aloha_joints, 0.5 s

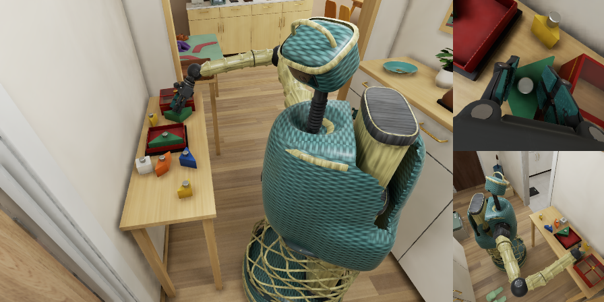R joints 128 70 52 105 111 48 -15, 782 -391 82, 46 42 -78, 67 -74 0, 42. Torso joints 443. Base. Camera 104 673 775, 26 -72 -65, -95 -30 -5
[2.227, 1.225, 0.914, 1.841, 1.929, 0.832, -0.269, 0.38, 0.443, 0.000, 0.000, 0.000]

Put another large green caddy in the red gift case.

[2.250, 1.223, 0.915, 1.847, 1.920, 0.846, -0.233, 0.14, 0.443, 0.000, 0.000, 0.000]
